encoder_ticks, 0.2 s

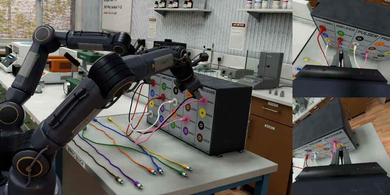R joints 28 29 56 75 -49 48 -141, 648 -193 243, 71 23 -66, -5 -93 -37, 12. L joints -14 29 28 76 -68 68 -116, 603 88 249, 69 17 -71, 24 -97 0, 12. Torso joints 437. Base. Camera -160 -1134 496, 52 83 -22, 85 -52 7
2368,2380,2690,2906,1488,2598,445,12,1886,2379,2363,2916,1275,2825,731,12,437,0,0,2048

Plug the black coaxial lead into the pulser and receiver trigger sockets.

2373,2429,2694,2884,1487,2576,393,0,1874,2415,2382,2859,1287,2812,658,0,437,0,0,2048
